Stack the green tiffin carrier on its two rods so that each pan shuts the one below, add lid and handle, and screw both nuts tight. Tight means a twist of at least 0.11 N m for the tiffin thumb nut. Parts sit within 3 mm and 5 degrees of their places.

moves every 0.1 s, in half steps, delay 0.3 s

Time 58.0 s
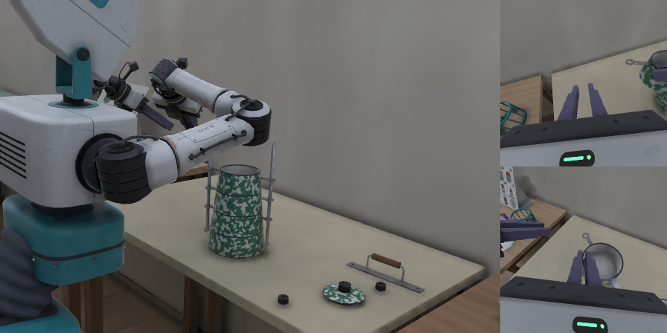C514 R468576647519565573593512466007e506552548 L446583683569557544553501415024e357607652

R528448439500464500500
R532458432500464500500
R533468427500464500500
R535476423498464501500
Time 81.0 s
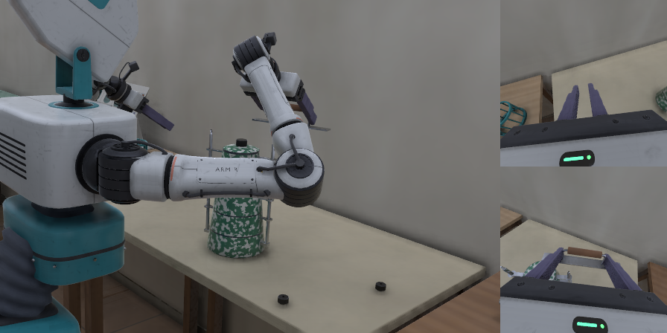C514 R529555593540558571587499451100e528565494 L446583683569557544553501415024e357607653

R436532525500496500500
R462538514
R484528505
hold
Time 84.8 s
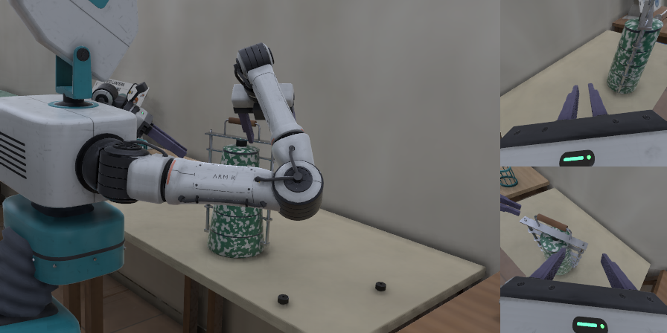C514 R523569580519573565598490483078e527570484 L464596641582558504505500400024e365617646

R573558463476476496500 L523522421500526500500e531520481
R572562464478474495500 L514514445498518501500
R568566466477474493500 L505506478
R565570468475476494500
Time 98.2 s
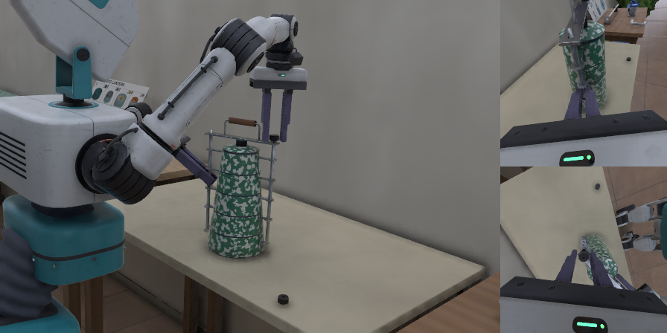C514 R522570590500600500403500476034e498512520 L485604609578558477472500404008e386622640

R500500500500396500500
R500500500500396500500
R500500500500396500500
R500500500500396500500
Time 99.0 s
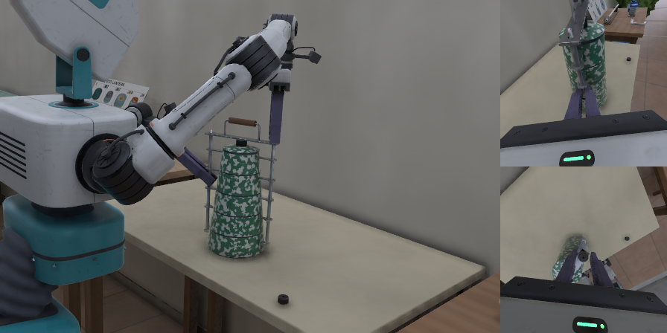C514 R522570590500600500521500402034e507520519 L485604609578558477472500404008e386622640

R498500501500394500500
R500500500500394500500
R500500500500396500500
R500502500500396500500
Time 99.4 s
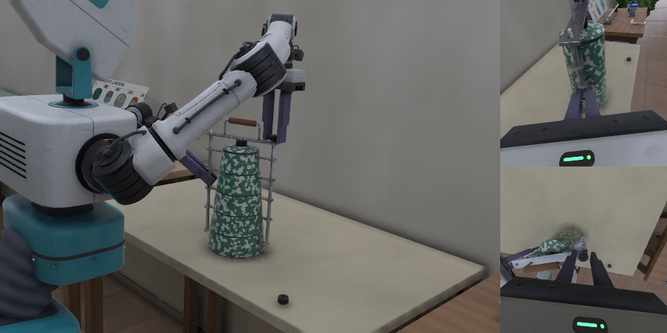C514 R522570590500600500585500448034e509523519 L485604609578558477472500404008e386622640

R500502500500396500500e507510503
R500500500500396500500
R500498500500396500500
R500500500498396501500
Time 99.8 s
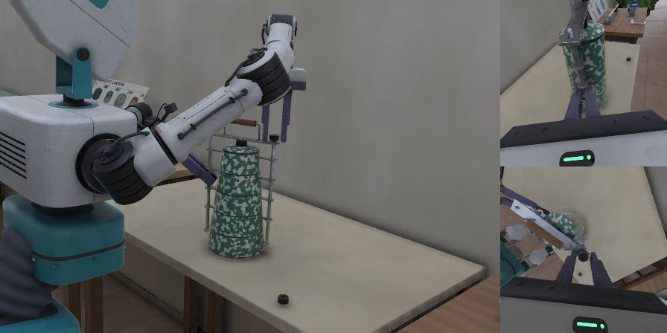C514 R522571590500600500599500515034e511526519 L485604609578558477472500404008e386622640

R500500500500402500500e498496501
R498502501500440500500
R500500500500480500500
R500500500
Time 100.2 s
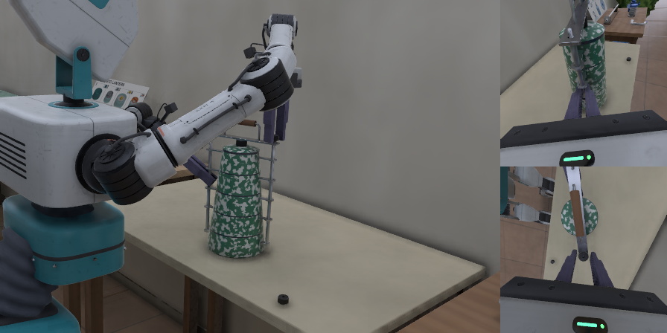C514 R522570590500600500558500581034e513528520 L485604609578558477472500404008e386622640

R500500500500500500467
hold
hold
hold
hold
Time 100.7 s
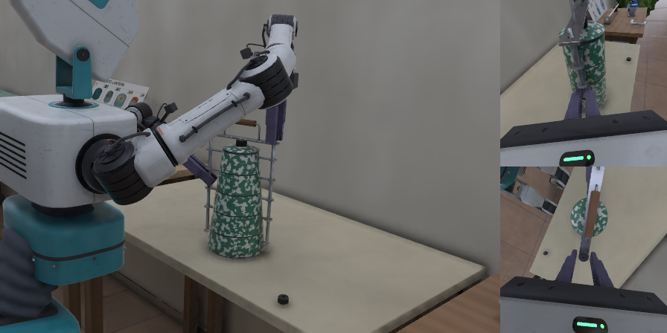C514 R522570590500600500543500590034e512527520 L485604609578558477472500404008e386622640

hold
R500500500500508500500
R500500500500544500500
R500500500500582500500e490484499
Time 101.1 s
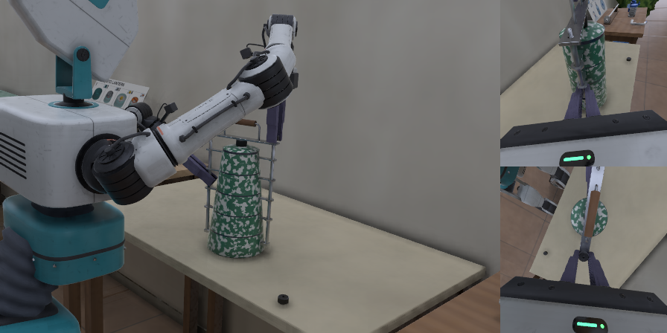C514 R522570590500600500543500590023e512527520 L485604609578558477472500404008e386622640

R500500500500600500500
R500500500500602500500
R500498500500602500500
R500498500500602500500
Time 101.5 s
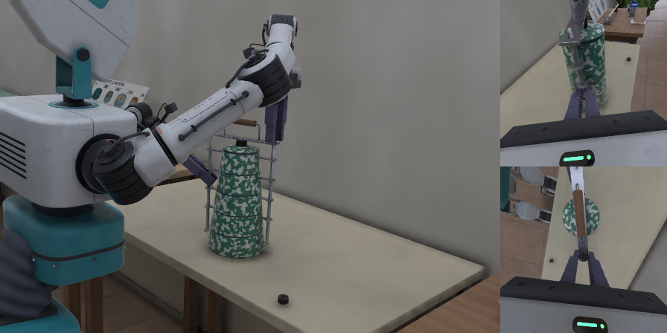C514 R522570590500600500570500572023e511526519 L485604609578558477472500404008e386622640

R500498500500602500500e487482498
R500498500500602500500
R501498502500602500500
R501498502500602500500
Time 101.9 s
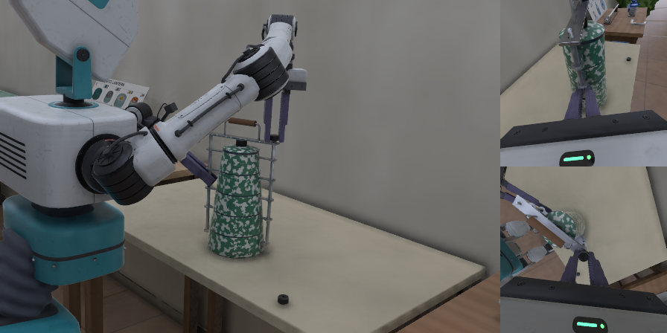C514 R522571590500600500600500501023e509523519 L485604609578558477472500404008e386622640

R500498500500604500500
R502498499500604500500e481480500
R502498499500602500500
R502498499500602500500
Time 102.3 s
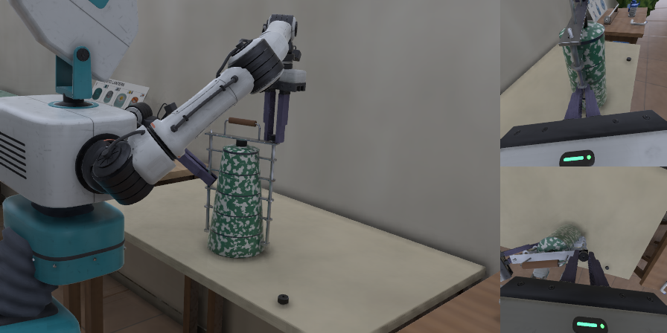C514 R522571590500600500572500430023e507520519 L485604609578558477472500404008e386622640

R502498499500602500500
R502498499499602498500
R502498499499602498500e492492502
R502498499500602500500e500500500
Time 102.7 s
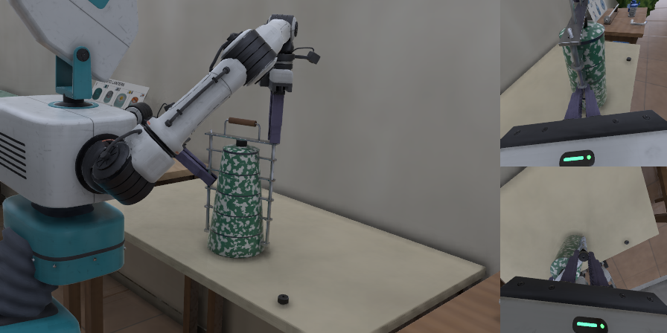C514 R522571590499600500501500400023e503516519 L485604609578558477472500404008e386622640

R502498499500602500500
R502498499500596500515
R502498499499564498510
R501498497499528498500
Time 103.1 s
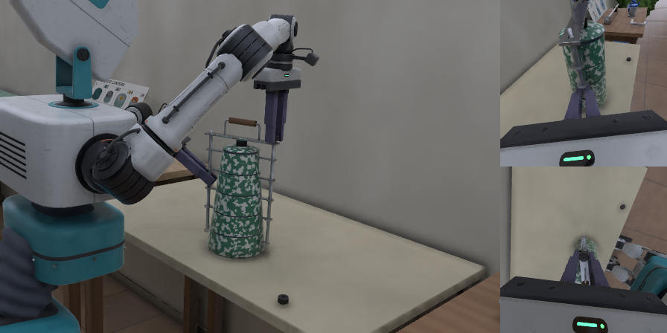C514 R522571590500600500430500429023e501515519 L485604609578558477472500404008e386622640

R501498497500510500500
L498500501500500500500
hold
hold
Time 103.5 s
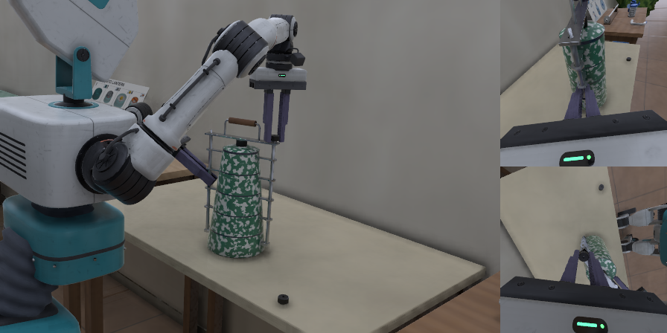C514 R522571590500600500404500471023e499513519 L485604609578558477471500404008e386622640

hold
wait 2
R498500501500454500500
R498500501500410500500
R500500500500398500500
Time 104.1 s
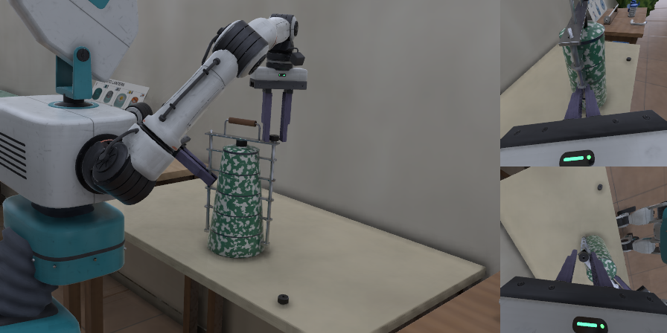C514 R522570590500600500404500472033e499513519 L485604609578558477471500404008e386622640

R501500502500398500500
R500500500500396500500
R500500500499396498500
R500500500499398498500
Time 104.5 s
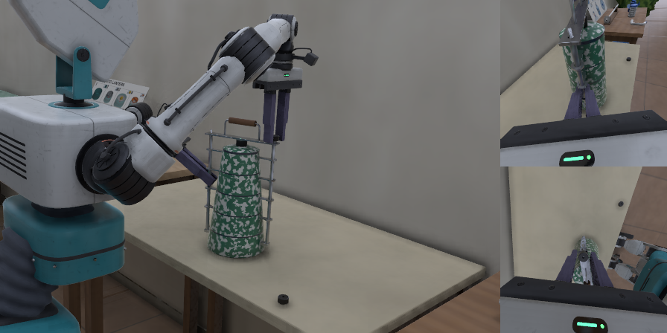C514 R522570590500600500447500415033e503517519 L485604609578558477471500404008e386622640

R500500500500398500500
R500500500500396500500
R500500500500396500500
R498500501500396500500e508510502
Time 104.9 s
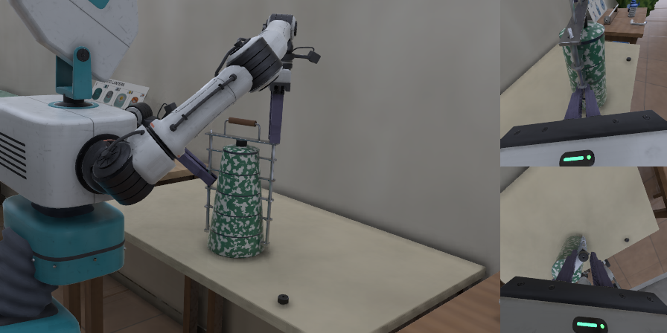C514 R522570590500600500514500401033e506519519 L485604609578558477471500404008e386622640

R500500500500398500500
R500500500500398500500
R500500500500396500500
R498500501500396500500
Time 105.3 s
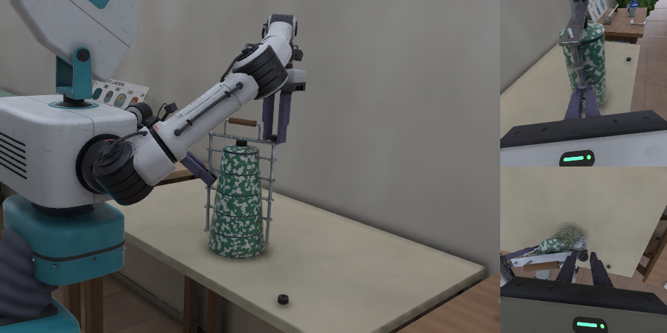C514 R522570590500600500586500449033e509523519 L485604609578558477471500404008e386622640

R498500501500396500500
R500500500500398500500e505508504
R500500500500398500500
R498500501500396500500e498498501
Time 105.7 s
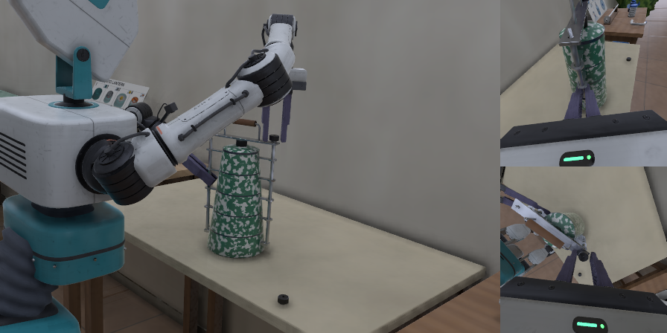C514 R522570590500600500599500516033e511526519 L485604609578558477471500404008e386622640

R500500500499404498500
R500500500499440498500
R500500500
hold
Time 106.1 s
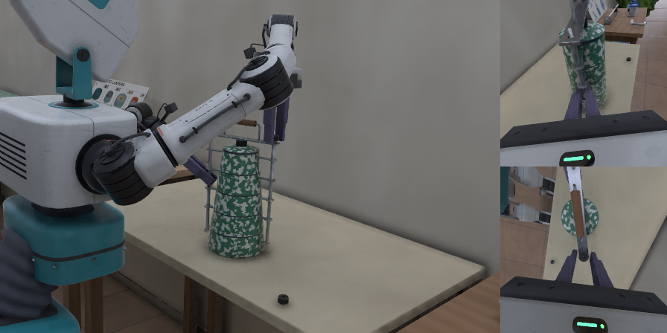C514 R522570590500600500558500581033e512528520 L485604609578558477471500404008e386623640

R498500501500500500467
hold
R500500500
hold
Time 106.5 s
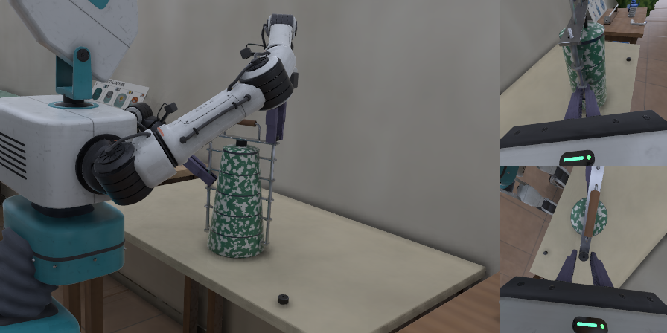C514 R522570590500600500543500590033e512528520 L485604609578558477471500404008e386623640

R500500500500508500500
R500500500500544500500
R500500500500582500500e492484498
R500500500500600500500
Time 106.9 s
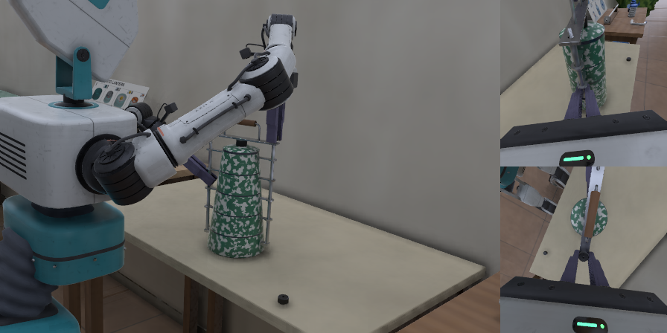C514 R522570590500600500545500589023e512528520 L485604609578558477471500404008e386623640

R500500500500602500500
R500500500500602500500
R500500500500602500500
R500500500500602500500e486482497
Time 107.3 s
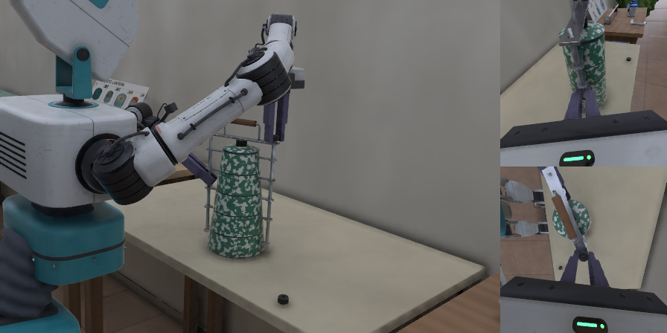C514 R522570590500600500592500539023e511525519 L485604609578558477471500404008e386622640

R500500500500602500500
R500500500500602500500
R500500500500602500500
R500500500500604500500
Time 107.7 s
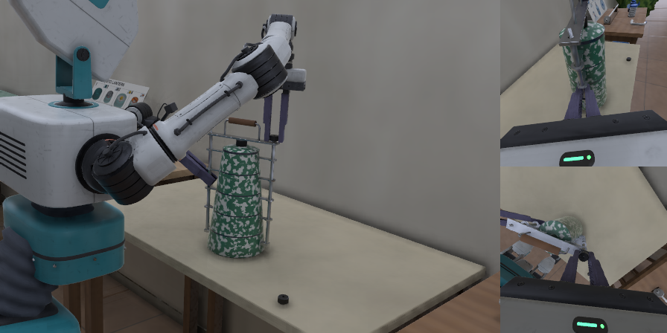C514 R522570590500600500593500463023e508522519 L485604609578558477472500404008e386622640

R500500500500604500500e485482498
R500500500500602500500
R500500500500602500500
R502500499500602500500
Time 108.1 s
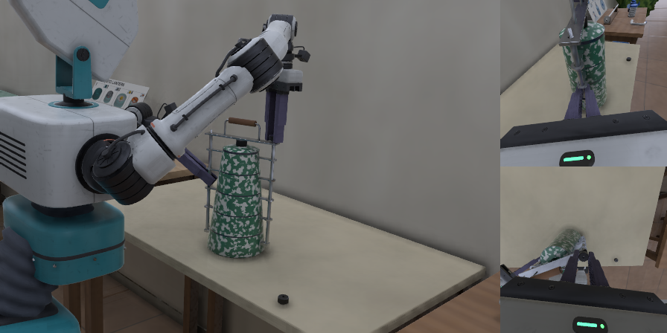C514 R522570590500600500538500408023e506519519 L485604609578558477472500404008e386622640

R502498499500602500500
R502498499499602498500
R502498499499602498500
R502498499499602498500e489492502
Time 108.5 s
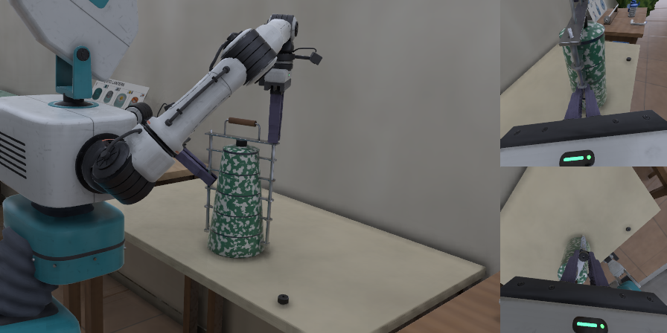C514 R522571590499600500462500407023e503516519 L485604609578558477472500404008e386622640

R502498499499596498515
R502498499500564500510
R502498499500528500500
R502498499499508498500
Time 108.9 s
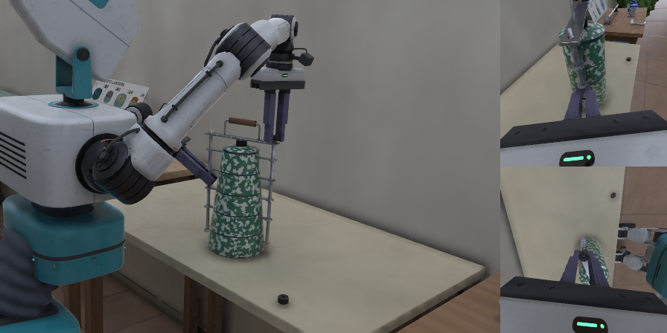C514 R522571590500600500409500460023e500513519 L485604609578558477472500404008e386622640

hold
R498500501500500500500
L500500500
hold
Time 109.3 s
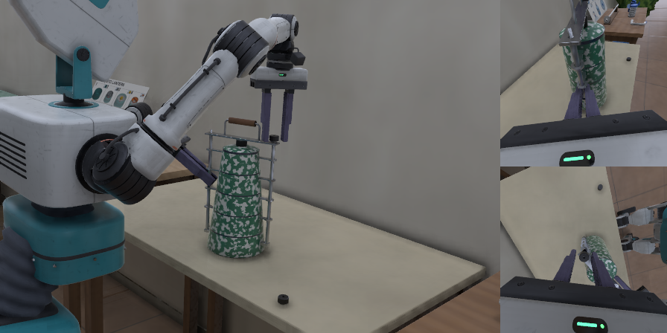C514 R522570590500600500404500472033e499513519 L485604609578558477472500404008e386622640

hold
R500502500500456500500
R500500500500412500500
R500500500500396500500
R500500500500396500500
R500500500500396500500e512512500
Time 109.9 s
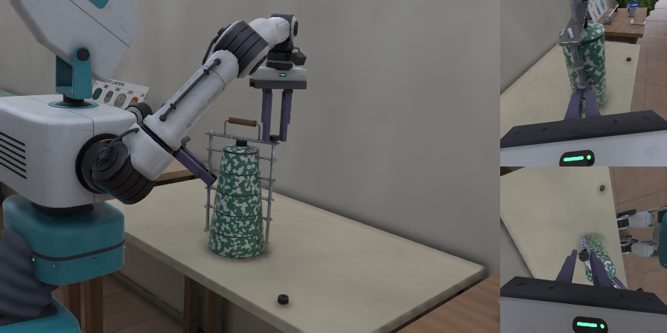C514 R522570590500600500409500459033e500513519 L485604609578558477472500404008e386622640

R500500500500398500500
R500500500500398500500
R500500500500396500500
R500500500500396500500
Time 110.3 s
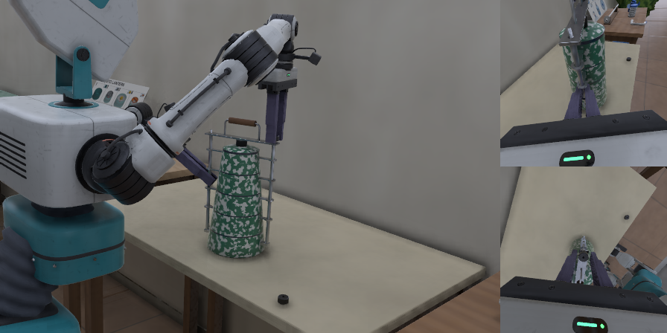C514 R522570590500600500465500406033e504517519 L485604609578558477472500404008e386622640

R500500500500398500500
R500500500500398500500
R500502500500396500500e507510500
R500500500500396500500
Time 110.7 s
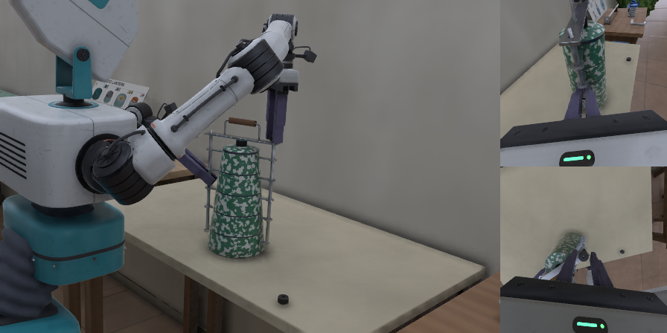C514 R522570590500600500543500410033e507521519 L485604609578558477472500404008e386622640

R500500500500396500500
R500500500500396500500
R500500500500398500500
R500500500500398500500
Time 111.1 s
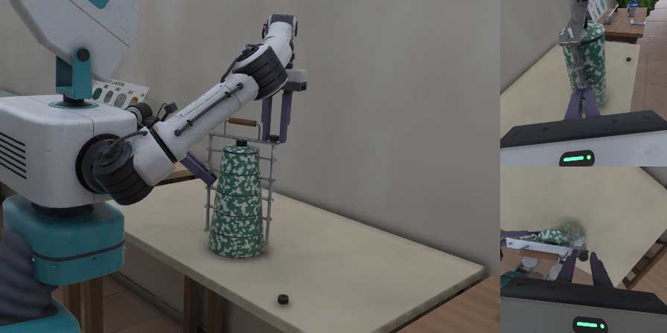C514 R522570590500600500594500467033e509524519 L485604609578558477472500404008e386622640

R500502500500396500500e505508501
R500502500500396500500
R498498501500404500500e498498501
R500500500500440500500
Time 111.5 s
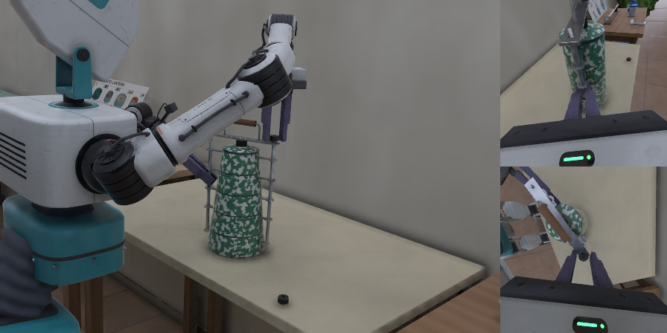C514 R522570590500600500585500553033e512527520 L485604609578558477472500404008e386622640

hold
hold
R500500500498500501467
hold
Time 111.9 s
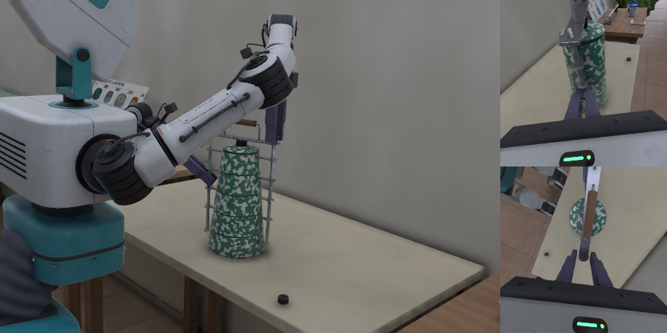C514 R522570590500600500543500590033e512527520 L485604609578558477472500404008e386622640

hold
hold
R500500500500508500500
R500500500500544500500e493488497
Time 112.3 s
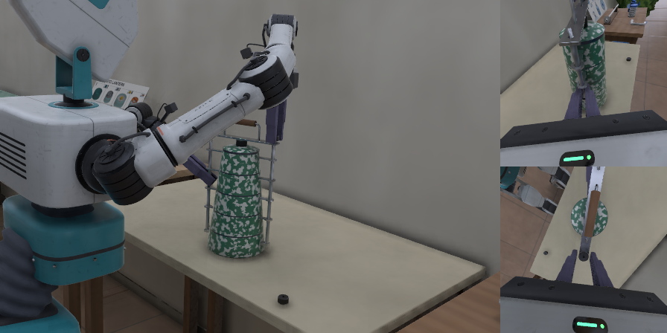C514 R522570590500600500543500590023e512528520 L485604609578558477472500404008e386622640

R500500500500584500500
R500500500500600500500
R500500500500602500500
R500500500500602500500
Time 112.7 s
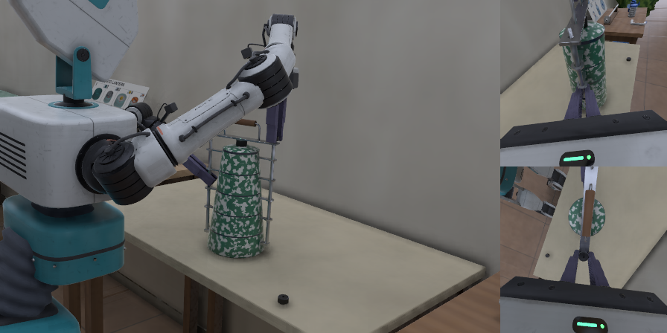C514 R522570590500600500556500583023e511526520 L485604609578558477472500404008e386622640

R500500500499602498500
R501500502499602498500e485480498
R501500502500602500500
R501500502500602500500
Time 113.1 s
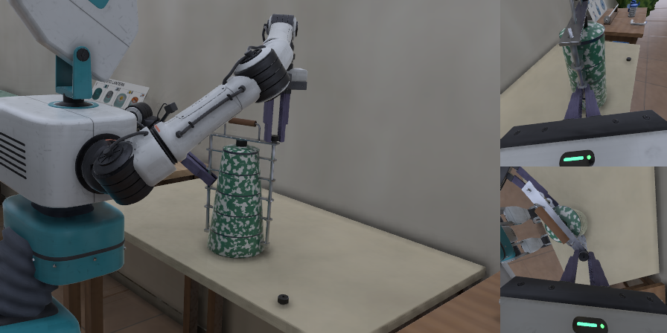C514 R522570590500600500599500511023e509523519 L485604609578558477472500404008e386622640

R501500502500602500500
R500500500499602498500
R502500499499602498500e483482499
R502498499500602500500
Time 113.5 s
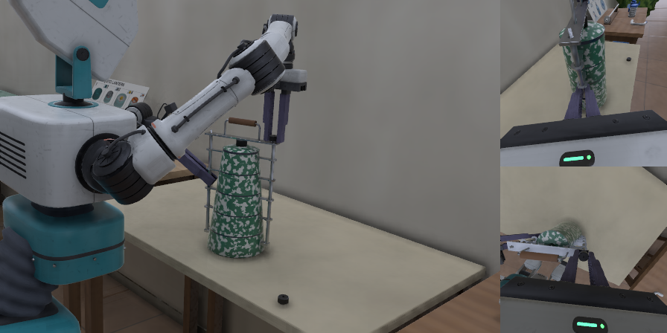C514 R522570590499600500578500437023e507520519 L485604609578558477472500404008e386622640

R502498499499602498500
R502498499499604498500
R502498499499604498500
R502498499499602498500
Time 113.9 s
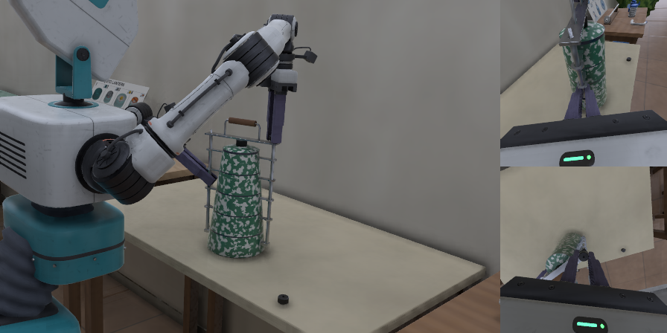C514 R522571590499600500511500401023e503516519 L485604609578558477472500404008e386622640

R502498499499602498500e498498501
R502498499500602500500
R502498499500596500514
R502498499500564500510
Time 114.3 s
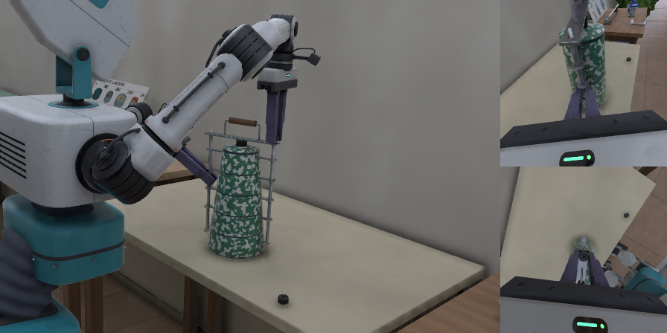C514 R522571590500600500437500422023e501514519 L485604609578558477472500404008e386622640

R501498497500528500500
hold
hold
R498500501500500500500
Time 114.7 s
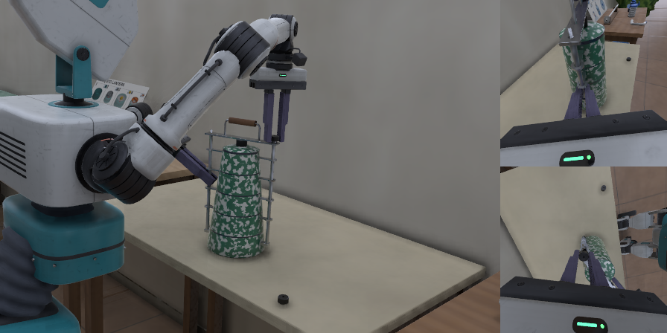C514 R522571591500600500405500468023e500513519 L485604609578558477471500404008e386622640

hold
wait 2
R500500500500456500500
R500500500500412500500
R502500499500398500500
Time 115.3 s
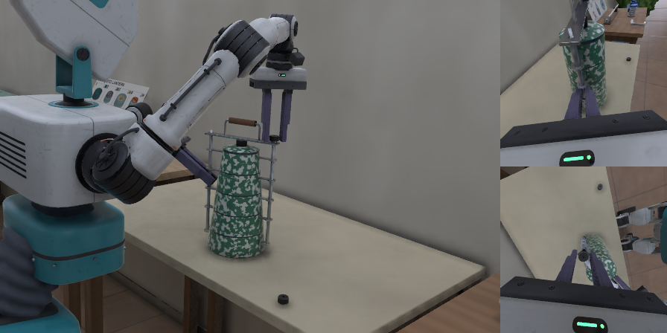C514 R522570590500600500404500472033e500513519 L485604609578558477471500404008e386622640

R500500500499396498500
R500500500499396498500
R500502500500396500500
R500500500500398500500
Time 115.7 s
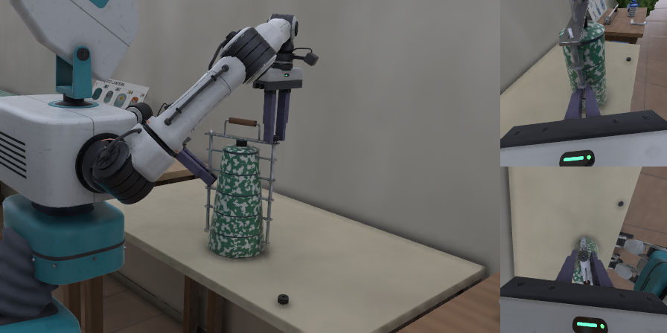C514 R522570590500600500447500415033e504516518 L485604609578558477471500404008e386622640

R500500500500398500500
R498500501500396500500
R500500500500396500500e507512503
R500500500500396500500
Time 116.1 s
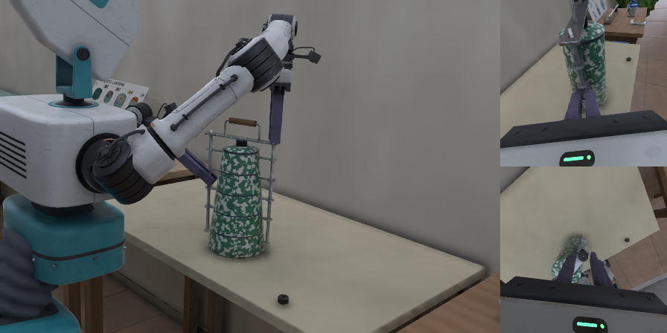C514 R522570590500600500524500403033e508521518 L485604609578558477471500404008e386622640

R500500500500396500500
R500500500500398500500
R500500500500398500500
R500500500500396500500
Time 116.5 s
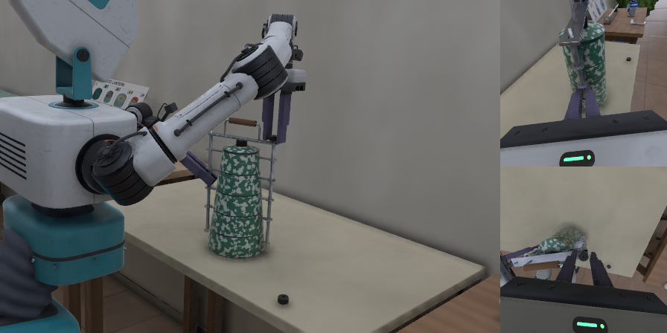C514 R522570590500600500581500441033e509523519 L485604609578558477471500404008e387623640

R500502500500396500500e507508503
R500500500499398498500
R498500501500398500500
R498500501500396500500e499500503
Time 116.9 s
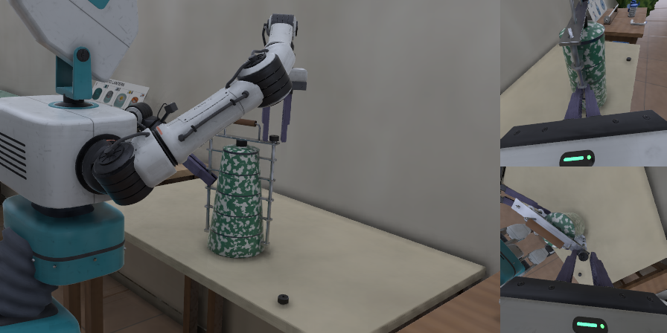C514 R522570590500600500599500516033e511527519 L485604609578558477472500404008e386623640

R500500500500404500500
R500500500500440500500
hold
hold
